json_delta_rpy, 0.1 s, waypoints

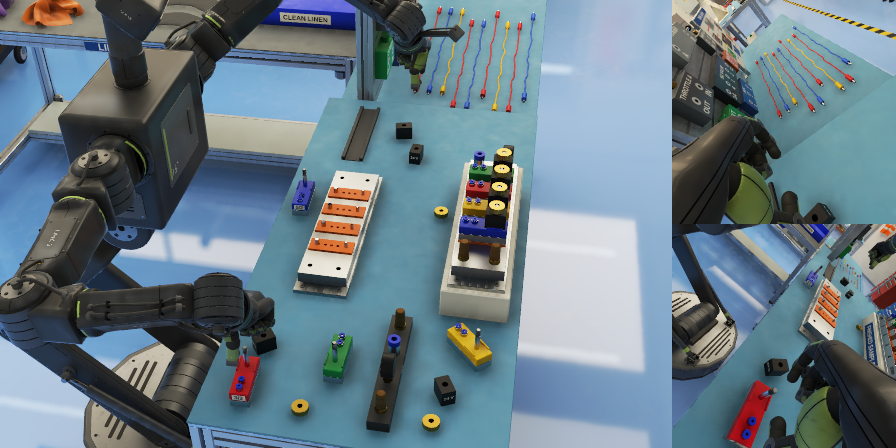R 338 -427 97, 0 0 -100, -4 100 0, 25, tips 16 19 107, 16 75 108, 6 43 74, -10 40 66, -21 39 60. L 509 388 132, 0 3 -100, -3 -100 -3, 24, tips 17 -20 106, 16 -74 107, 7 -44 74, -10 -40 66, -21 -39 60. Base. Camera 722 -1368 1122, -18 77 -62, 98 21 -3

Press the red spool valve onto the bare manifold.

{"right": {"position": {"x": -0.4, "y": -0.2, "z": 0.2}, "rotation": {"roll": 0.0, "pitch": 0.1, "yaw": -0.4}, "grip": 0.27, "thumb": {"thumb_x": 0.5, "thumb_y": -0.3, "thumb_z": 0.6}, "index": {"index_x": -0.1, "index_y": 0.5, "index_z": 0.0}, "middle": {"middle_x": 0.0, "middle_y": 0.1, "middle_z": 0.0}, "ring": {"ring_x": 0.0, "ring_y": 0.1, "ring_z": -0.3}, "little": {"little_x": 0.7, "little_y": 0.0, "little_z": -0.6}}, "left": {"position": {"x": -0.1, "y": -0.6, "z": -0.2}, "rotation": {"roll": 0.0, "pitch": -0.1, "yaw": 0.0}, "grip": 0.26, "thumb": {"thumb_x": 0.1, "thumb_y": 0.0, "thumb_z": 0.0}, "index": {"index_x": -0.3, "index_y": 0.0, "index_z": 0.5}, "middle": {"middle_x": 0.0, "middle_y": 0.4, "middle_z": -1.4}, "ring": {"ring_x": 0.0, "ring_y": 0.0, "ring_z": -0.2}, "little": {"little_x": 0.4, "little_y": -0.1, "little_z": -0.7}}, "base": {"forward": -0.6, "left": -0.3, "turn_left": 0.0}}
